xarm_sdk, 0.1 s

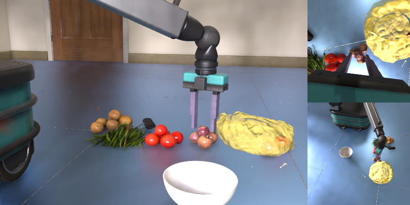R 450 -645 61, 0 0 -100, -35 -94 0, 53. Camera -504 -694 362, 95 21 -23, 22 -98 0
arm.set_servo_cartesian([450.0, -645.2, 61.3, 180.0, -0.1, -20.3])
arm.set_gripper_position(349)

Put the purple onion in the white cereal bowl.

arm.set_servo_cartesian([450.0, -645.3, 53.8, 179.9, -0.2, -20.0])
